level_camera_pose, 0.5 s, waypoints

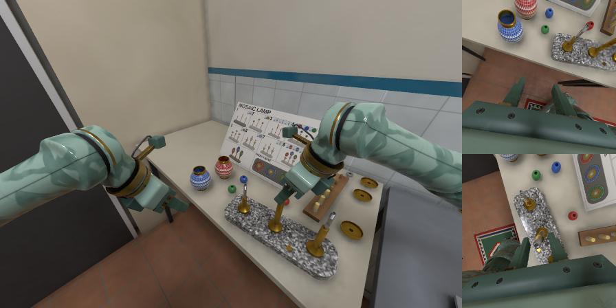R 135 289 273, -23 94 25, 73 0 68, 37. L -139 301 263, 31 87 38, 78 -1 -62, 54. Base. Head -8 32. Camera 462, 0 53 85, 100 0 0
R534572318477594525573500568037 L465575316531587538578499438054 B500500500 E500500

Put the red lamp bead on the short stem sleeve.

R547572317487598514573500568055 B500500501 E501501
